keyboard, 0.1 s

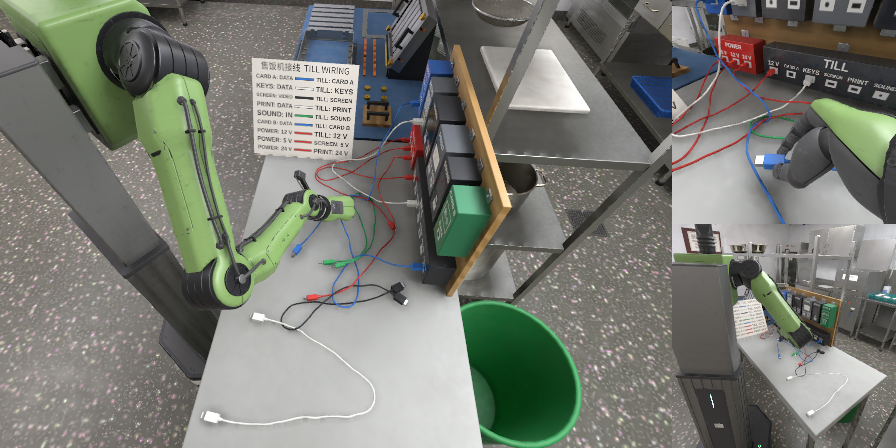R 21 762 635, -7 86 51, 99 2 12, 3, tips 14 33 124, 17 58 125, 6 45 63, -10 42 56. Base. Camera 1628, 2 79 61, 100 -2 0

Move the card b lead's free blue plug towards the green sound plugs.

> d1 f3 s6 x3
